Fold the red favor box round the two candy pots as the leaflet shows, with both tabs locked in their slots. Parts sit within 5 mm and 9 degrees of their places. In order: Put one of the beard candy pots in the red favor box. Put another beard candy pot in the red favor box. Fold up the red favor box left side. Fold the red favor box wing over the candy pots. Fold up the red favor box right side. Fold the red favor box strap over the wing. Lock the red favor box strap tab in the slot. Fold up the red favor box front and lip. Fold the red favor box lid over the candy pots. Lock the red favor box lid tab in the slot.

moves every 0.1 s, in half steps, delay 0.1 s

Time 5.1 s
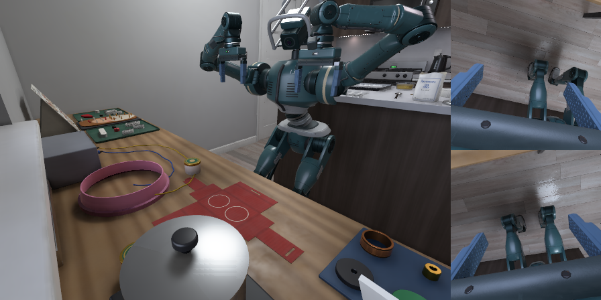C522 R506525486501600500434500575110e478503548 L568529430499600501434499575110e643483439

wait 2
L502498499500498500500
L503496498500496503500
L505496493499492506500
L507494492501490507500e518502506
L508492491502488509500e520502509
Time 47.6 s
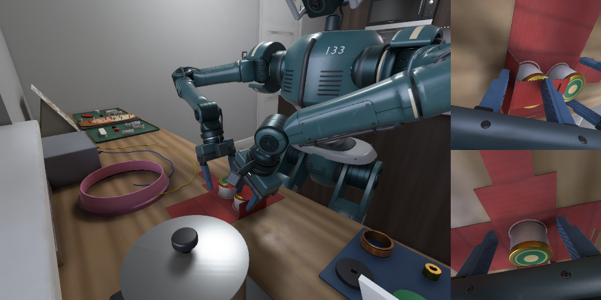C522 R494588395519594472582501558079e458520480 L507585367476590537449456574044e580505313

R477480514503456511500
R480492509504448512495
R484498504506444513500
R482500503503442514495
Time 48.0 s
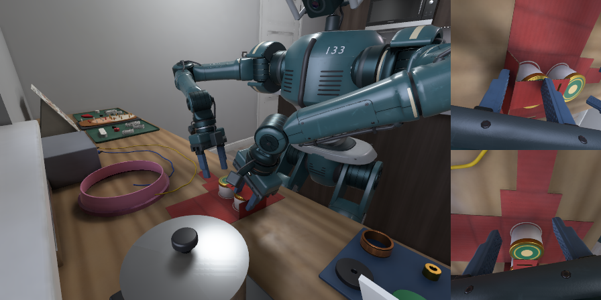C522 R489583399519596480559505580069e458515481 L507585367476590537449456574044e580505313

R482500503503442514500
R482500503503442514495
R482502503503442514500
R478504505503442514495
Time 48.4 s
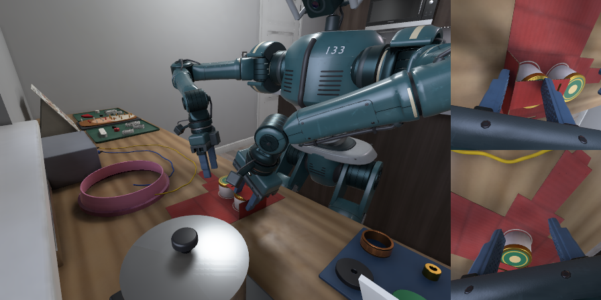C522 R486583400516598491518506598059e458514477 L507585367476590537449456574044e580505313

R478506505503442514500e499490483
R476506504502444515495e499488486
R476508504503448514500e499492490
R481510505503452511495e500496488
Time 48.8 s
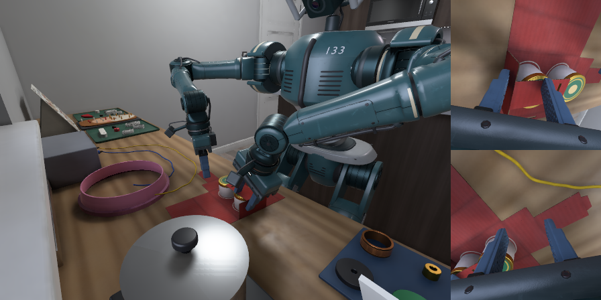C522 R481584401507600498474504597049e457512473 L507585367476590537449456574044e580505313

R485512502502462508500
R490510501500474507495
R495508501500486504500
R499502502502496501495
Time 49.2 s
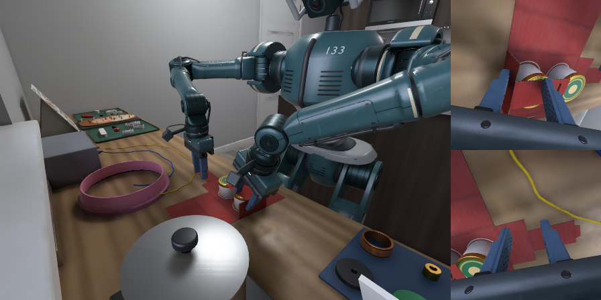C522 R477586402500600500447500585039e457512472 L507585367476590537449456574044e580505313

hold
R498500499500500500495
hold
R500500500500500500495
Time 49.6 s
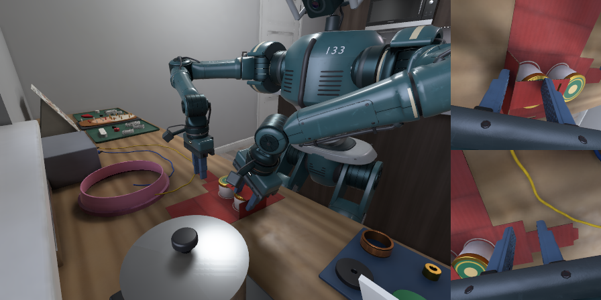C522 R477586402500600501445499584029e457512471 L507585367476590537449456574044e580505313

hold
R500500500500500500495
hold
R500502500500500500495
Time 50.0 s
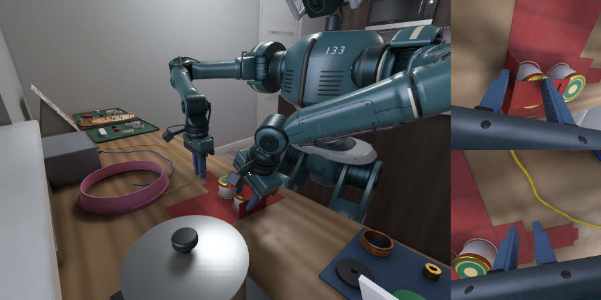C522 R477586402500600501445499584019e457512472 L507585367476590537449456574044e580505313

R493510508
R484524518500502500500
R482530517
R491532511
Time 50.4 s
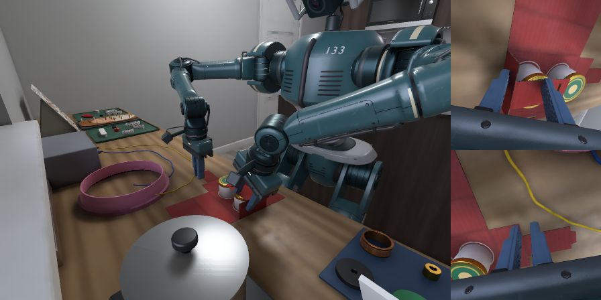C522 R475589404500600501446499584014e457513473 L507585367476590537449456574044e580505313

R497526505
R499518502
R502510497
R504504493
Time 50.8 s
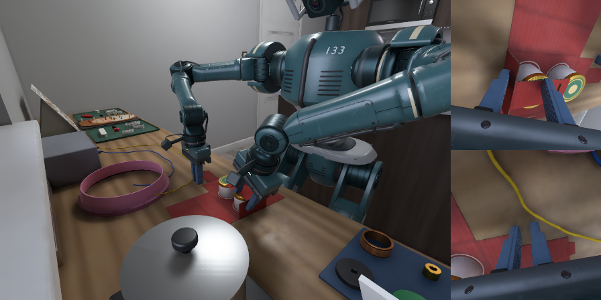C522 R474594405500600501446499584014e457515474 L507585367476590537449456574044e580505313

R505504491
R507504488
R506500490
R504494493
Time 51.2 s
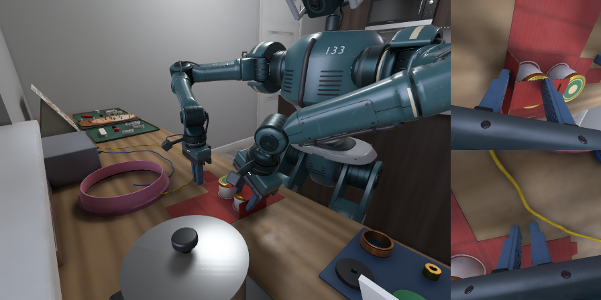C522 R475594405499600501446498584013e457515473 L507585367476590537449456574044e580505313

R503486495
R504480493497500498500
R505476491
R507474488496500495500
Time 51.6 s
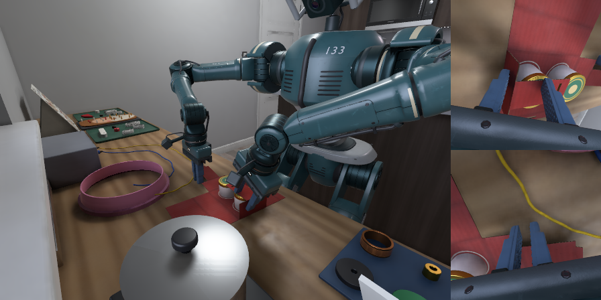C522 R475592404500600501446499584014e457514473 L507585367476590537449456574044e580505313

R510476483495500492500
R512476479495500490500
R514480476494500487500
R517484473493500484500 L500506500
